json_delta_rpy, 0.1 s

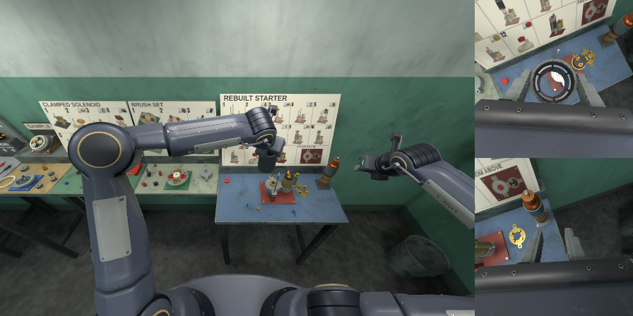R 484 -475 257, 56 -15 -82, -25 -97 0, 33. L 519 -116 322, 49 -28 -82, -49 -87 0, 68. Base. Head 0 45. Camera 54 -2 749, 71 0 -71, 0 -100 0

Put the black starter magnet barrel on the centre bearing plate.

{"left": {"position": {"x": 5.0, "y": -9.5, "z": -1.6}, "grip": 0.53}}
